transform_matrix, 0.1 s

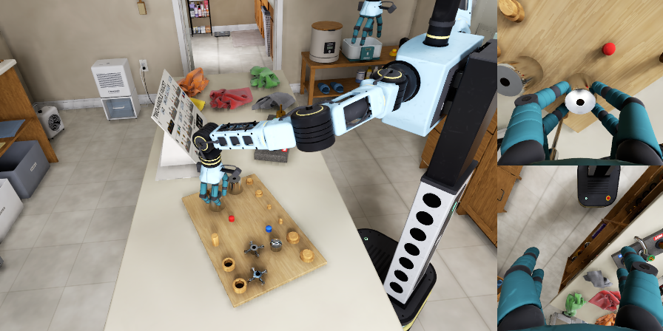R 363 -192 368, 0 0 -100, 0 100 0, 112, tips 19 -66 131, 19 66 131, -19 66 131, -19 -66 131. L 382 614 57, 0 0 -100, -44 90 0, 31, tips 19 24 131, 19 -23 131, -19 -23 131, -19 24 131. Base. Camera -259 1073 767, 58 -55 -61, -71 -70 -4
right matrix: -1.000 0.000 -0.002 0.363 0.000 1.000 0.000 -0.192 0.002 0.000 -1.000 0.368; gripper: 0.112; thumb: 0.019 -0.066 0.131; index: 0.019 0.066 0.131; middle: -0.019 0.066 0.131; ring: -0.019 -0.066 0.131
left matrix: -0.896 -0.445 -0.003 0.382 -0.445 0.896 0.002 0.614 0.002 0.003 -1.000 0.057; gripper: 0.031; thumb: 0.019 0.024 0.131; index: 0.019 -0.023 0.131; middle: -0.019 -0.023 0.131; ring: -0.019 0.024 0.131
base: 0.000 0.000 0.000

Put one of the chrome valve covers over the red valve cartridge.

right matrix: -1.000 0.000 -0.002 0.363 0.000 1.000 0.001 -0.192 0.002 0.001 -1.000 0.369
left matrix: -0.896 -0.445 -0.002 0.385 -0.445 0.896 0.002 0.597 0.001 0.003 -1.000 0.096; gripper: 0.016; thumb: 0.018 0.016 0.129; index: 0.019 -0.011 0.128; middle: -0.019 -0.012 0.127; ring: -0.019 0.013 0.128
